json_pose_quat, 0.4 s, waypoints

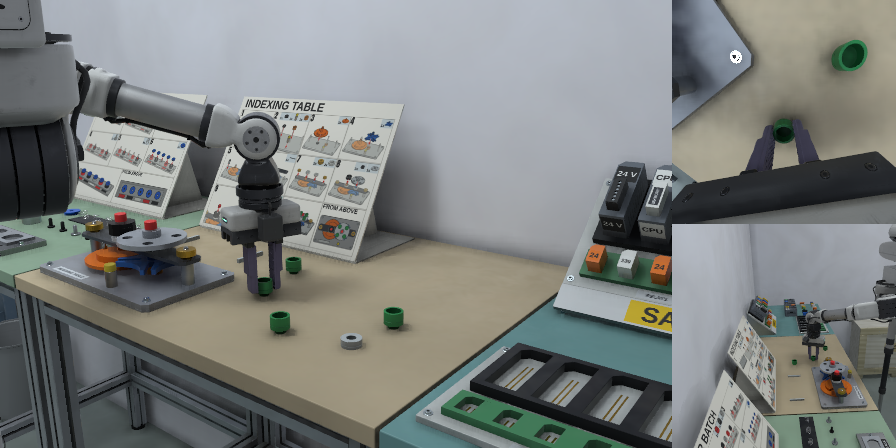R 642 98 21, 0 0 -100, 93 -37 0, 26. Base. Camera -24 -594 368, 75 61 -26, 63 -78 -2
{"arm": {"position": [0.642, 0.098, 0.021], "rotation": [0.001, -0.827, -0.563, -0.001], "gripper": 0.026}, "base": [0.000, 0.000, 0.000]}

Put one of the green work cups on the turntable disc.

{"arm": {"position": [0.644, 0.121, 0.061], "gripper": 0.017}}
